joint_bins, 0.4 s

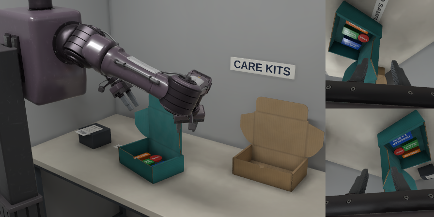R joints 45 58 -63 101 -49 -8 59, 510 -156 220, 30 49 -82, -85 53 1, 48. L joints 42 60 -57 96 -53 -1 50, 521 201 222, 27 -51 -81, 88 48 0, 48. Torso joints 911. Base. Camera -509 -1260 832, 60 73 -33, 77 -64 -3

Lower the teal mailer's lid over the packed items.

135 107 118 76 122 167 64 112 147 98 111 61 110 165 54 111 128 128 128 128
